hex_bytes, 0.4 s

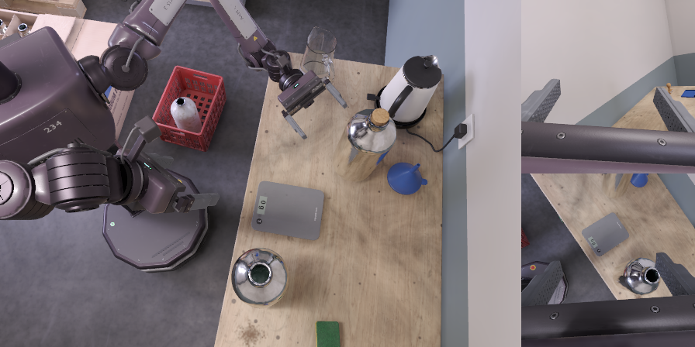R -129 612 217, 48 83 29, 74 -20 -64, 110. L 145 809 444, 48 -18 -86, -78 36 -51, 110. Camera 2100, 0 94 35, 100 0 0

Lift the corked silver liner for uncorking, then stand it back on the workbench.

88D8A89A17A9954ABB000620564808C5B4E84FA000
